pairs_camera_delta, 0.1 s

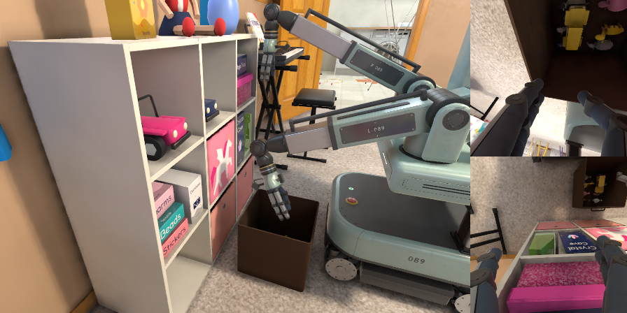R 150 -362 1165, 0 90 44, -35 41 -84, 126, tips 0 -75 146, 12 74 147, -12 74 147. L 175 196 944, 36 93 1, 47 -18 86, 47, tips 0 49 145, 12 -15 156, -12 -14 156. Camera 897, 0 -90 -44

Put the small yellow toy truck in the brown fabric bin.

L: position x=+0 y=-12 z=-6 rotation rx=-0.2 ry=+0.1 rz=-0.2 grip=+1 thumb thumb_x=+0 thumb_y=+0 thumb_z=+0 index index_x=+0 index_y=+0 index_z=+0 middle middle_x=+0 middle_y=+0 middle_z=+0
